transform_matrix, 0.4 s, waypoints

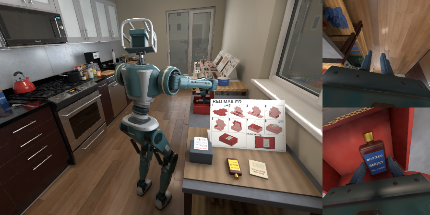R 593 -240 73, 20 -10 -97, 92 37 15, 59. L 432 231 187, 40 6 -91, -13 99 0, 24. Base. Camera -741 -738 648, 72 56 -42, 59 -80 -6
right matrix: -0.342 0.917 0.204 0.593 0.925 0.367 -0.100 -0.240 -0.166 0.154 -0.974 0.073; gripper: 0.059
left matrix: -0.907 -0.130 0.401 0.432 -0.118 0.991 0.056 0.231 -0.405 0.003 -0.914 0.187; gripper: 0.024
base: 0.000 0.000 0.000

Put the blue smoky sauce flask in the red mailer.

right matrix: -0.340 0.917 0.210 0.593 0.925 0.366 -0.101 -0.241 -0.169 0.160 -0.973 0.029; gripper: 0.053
left matrix: -0.907 -0.130 0.401 0.432 -0.117 0.991 0.056 0.231 -0.405 0.004 -0.914 0.188
